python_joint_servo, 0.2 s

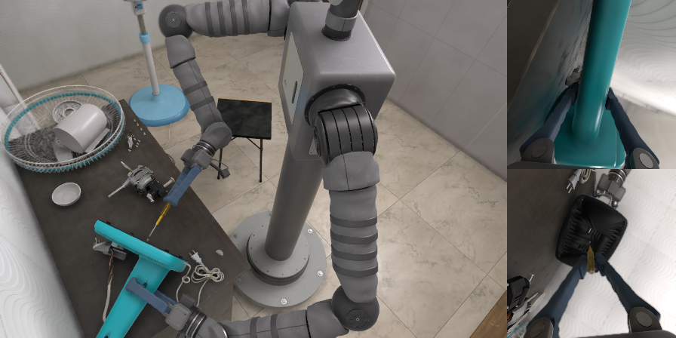R joints 90 2 -141 115 -13 -77 -153, 431 169 889, 53 82 -23, -43 49 76, 13. L joints -14 46 -7 84 -23 49 -36, 510 384 816, 83 -56 4, 14 27 95, 48. Camera 292 672 1675, -10 -61 -79, -99 8 7
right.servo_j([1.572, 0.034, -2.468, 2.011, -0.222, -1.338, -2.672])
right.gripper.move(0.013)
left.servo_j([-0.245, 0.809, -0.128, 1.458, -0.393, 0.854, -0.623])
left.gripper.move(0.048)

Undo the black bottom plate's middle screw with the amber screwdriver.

right.servo_j([1.478, 0.133, -2.342, 2.028, -0.208, -1.255, -2.459])
right.gripper.move(0.000)
left.servo_j([-0.245, 0.812, -0.132, 1.456, -0.394, 0.854, -0.618])
left.gripper.move(0.034)
